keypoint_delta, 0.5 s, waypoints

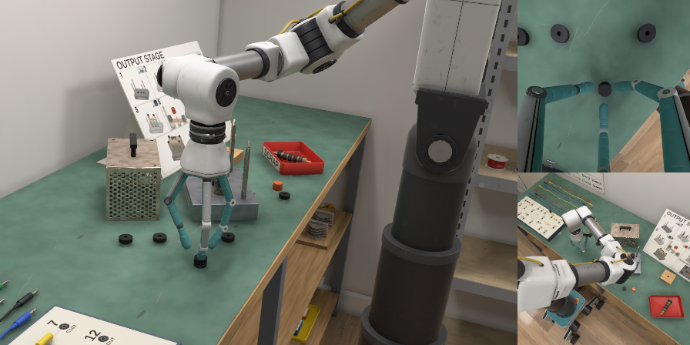R -57 522 971, 0 100 1, 94 0 -33, 36, tips 0 -24 200, 21 12 199, -21 12 199. Base. Camera 560, 3 36 93, 100 -9 0

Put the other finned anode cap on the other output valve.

R500524499529500491472500511t500511500i490493500m511494500 B500501500
